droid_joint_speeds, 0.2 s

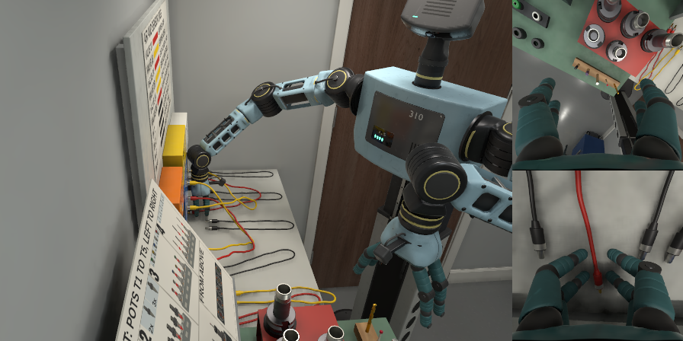R joints 38 68 -73 63 88 -54 -73, 391 -534 815, -2 0 -100, 41 91 0, 26, tips 19 -21 131, 19 21 131, -19 20 131, -19 -20 131. L joints 80 56 -63 101 -92 109 -46, 470 273 1175, 0 0 -100, 0 -100 0, 112, tips 19 66 131, 19 -66 131, -19 -66 131, -19 66 131. Torso joints 824. Base. Camera 952 484 1646, -54 -68 -49, -80 60 5

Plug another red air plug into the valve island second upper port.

[0.00, 0.00, 0.00, -0.01, 0.00, 0.00, 0.00, 0.87, 0.000, 0.014, 0.000, 0.000, -0.013, 0.000, 0.000, -0.013, 0.000, 0.000, 0.015, 0.000, 0.00, 0.00, 0.00, 0.00, 0.00, 0.00, 0.00, 0.00, 0.000, 0.000, 0.000, 0.000, 0.000, 0.000, 0.000, 0.000, 0.000, 0.000, 0.000, 0.000, 0.000, 0.000, 0.000, 0.00]
